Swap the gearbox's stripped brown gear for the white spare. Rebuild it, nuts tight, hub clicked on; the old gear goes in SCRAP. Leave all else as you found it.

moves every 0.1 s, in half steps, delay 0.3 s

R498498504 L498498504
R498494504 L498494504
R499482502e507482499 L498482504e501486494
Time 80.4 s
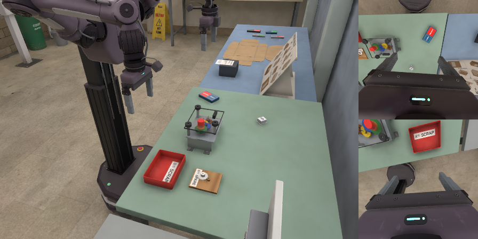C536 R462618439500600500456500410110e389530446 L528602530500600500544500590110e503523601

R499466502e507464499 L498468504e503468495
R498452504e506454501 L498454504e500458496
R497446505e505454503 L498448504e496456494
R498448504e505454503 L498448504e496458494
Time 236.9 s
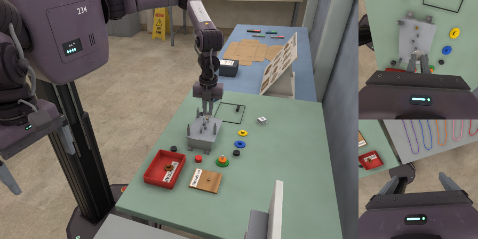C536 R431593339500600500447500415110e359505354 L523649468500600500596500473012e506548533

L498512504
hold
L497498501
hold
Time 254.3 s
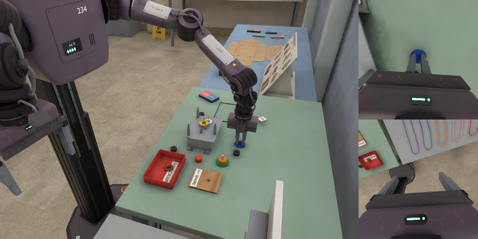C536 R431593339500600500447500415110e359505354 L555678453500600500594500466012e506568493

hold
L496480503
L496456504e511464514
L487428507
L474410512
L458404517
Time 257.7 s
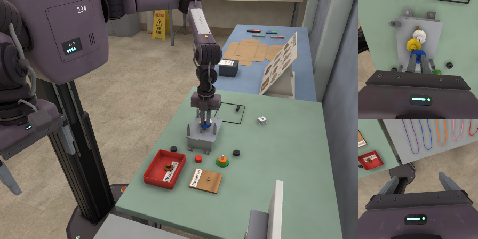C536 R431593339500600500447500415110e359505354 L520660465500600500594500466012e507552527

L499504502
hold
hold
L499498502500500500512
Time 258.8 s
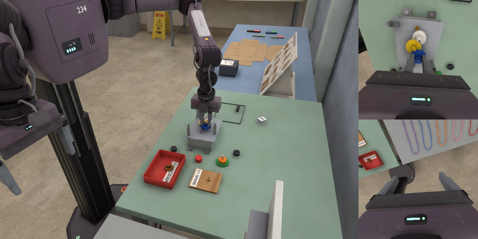C536 R431593339500600500447500415110e359505354 L520662465500600500594500466020e507553527

L496480503
L497460501
L502438492
L506430479e504466491
L514444454
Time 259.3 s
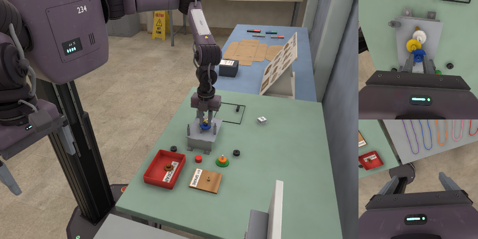C536 R431593339500600500447500415110e359505354 L520660465500600500594500466024e507553527

L522470430
L528500413
L530526405
L529546407
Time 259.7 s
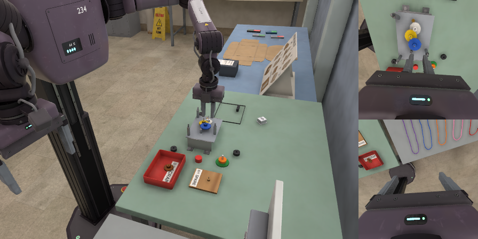C536 R431593339500600500447500415110e359505354 L523647458500600500594500466024e508547525

L526556417
L522562435
L514560454
L508546475
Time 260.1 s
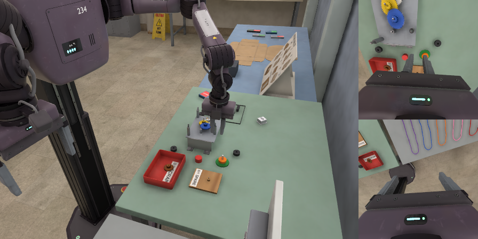C536 R431593338500600500447500415110e359505354 L530654437499600501594501466024e510551504

L504532491
L502516501
hold
hold
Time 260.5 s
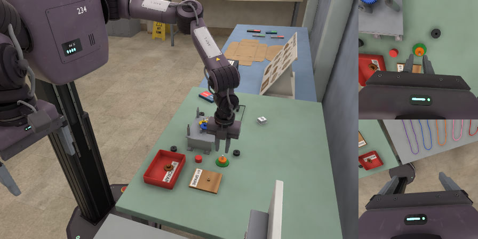C536 R431593338500600500447500415110e359505354 L533666427500600501594501466024e506559488

hold
L501514503
L503532504
L500534504
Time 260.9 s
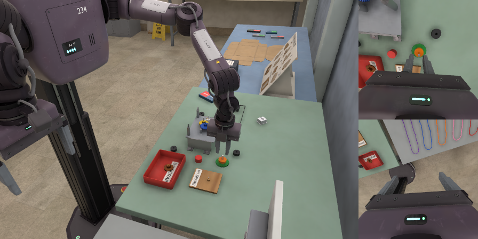C536 R431593339500600500447500415110e359505354 L533667428500600500594500466024e505561487

L500524504e491512487
L498512504e494504486
L498502504
hold
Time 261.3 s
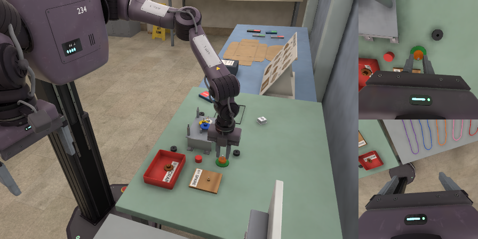C536 R431593338500600500447500415110e359505354 L533673427500600500594500466024e504564485

L498500504500500500476
hold
hold
hold
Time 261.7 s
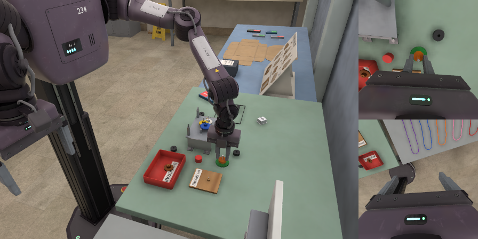C536 R431593339500600500447500415110e359505354 L533674428500600500594500466024e504564484

hold
hold
hold
hold
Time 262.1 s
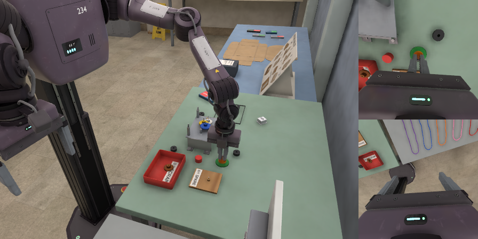C536 R431593339500600500447500415110e359505354 L533674427500600500594500466007e504565483

L498482504
L497464505
L493440514
L485424526
L478420540
L469428556
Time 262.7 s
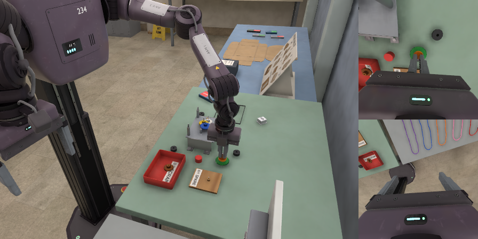C536 R431593338500600500447500415110e359505354 L533671428500600500594500466006e505562485

L461440568
Re510500498 L458454575e504468581
L453470579e499474578
L453486579
